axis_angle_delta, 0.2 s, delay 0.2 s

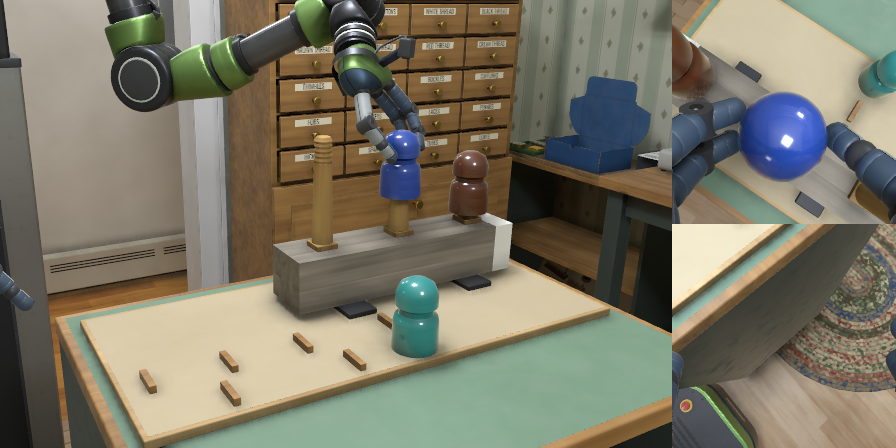R 516 -6 83, 39 43 -82, 80 -60 7, 126, tips 0 -75 146, 12 74 147, -12 74 147. L 492 538 217, 47 27 -84, 49 -87 0, 49, tips 0 34 145, 12 -32 146, -12 -33 146. Base. Camera 1310 -27 433, -83 47 -32, 49 87 2

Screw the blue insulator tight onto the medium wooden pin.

right position: -0.1 -0.2 0.0; rotation: 1.00 -0.06 -0.02 0.1
left position: 0.3 -0.2 0.2; rotation: 0.01 0.00 1.00 62.2; gripper: 5.2; thumb: 0.0 0.0 0.1; index: 0.0 0.0 0.0; middle: 0.0 0.1 0.0
base: 0.0 0.0 0.0
